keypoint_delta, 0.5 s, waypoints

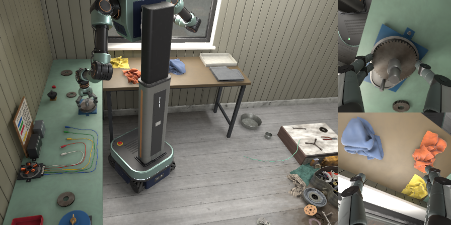R -53 852 2032, 0 100 0, -74 0 -67, 126, tips 0 -75 146, 12 74 147, -12 74 147. L -468 1086 1426, 1 100 0, -81 1 -59, 89, tips 0 53 146, 12 -53 146, -12 -53 147. Base. Camera 1123, 5 61 79, 100 -8 0

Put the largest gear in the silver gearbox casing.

R500500500499500500499500500 L501500501495499495502501500t500503500i500498500m500498500 B500500500
